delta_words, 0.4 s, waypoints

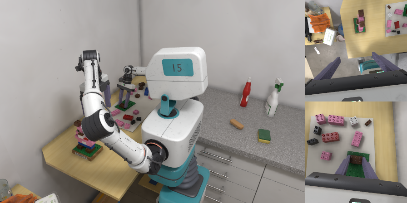R -219 970 1444, -20 94 -28, -81 0 59, 46. L -241 625 870, 0 100 1, 46 0 89, 128. Base. Camera 1004, 0 55 84, 100 0 0

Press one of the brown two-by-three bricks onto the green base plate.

R right 0 tipaway 1 open 10 L left 2 away 3 tipaway 0 B500500500
